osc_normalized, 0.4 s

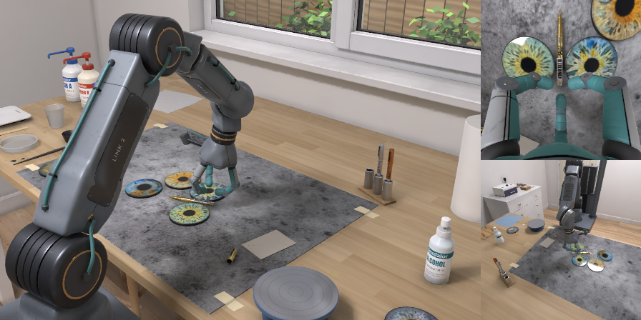R 534 178 41, -11 23 -97, 99 -5 -13, 25, tips 0 -21 133, 18 10 133, -18 10 133. Camera -216 -711 665, 63 65 -42, 72 -70 -1

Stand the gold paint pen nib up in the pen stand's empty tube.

[0.001, 0.001, -0.005, -0.002, 0.004, -0.001, 0.64, 0.000, 0.000, 0.000, 0.000, 0.000, 0.000, 0.000, 0.000, 0.000]
